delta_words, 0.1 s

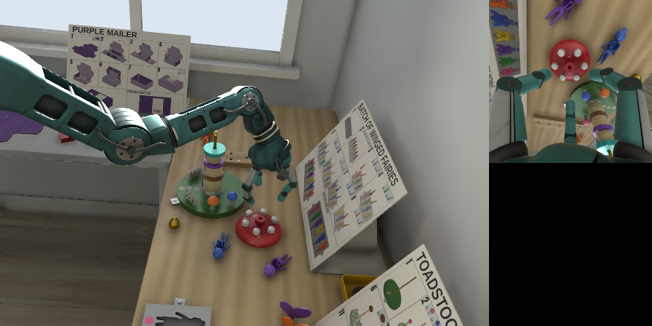R 112 654 805, 0 100 0, -97 0 26, 69, tips 0 -43 153, 37 21 152, -37 21 152. Base. Camera 785, 6 58 81, 100 -10 0

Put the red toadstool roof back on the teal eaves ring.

R down 6 close 2t500502500i498499500m502499500 B500500500
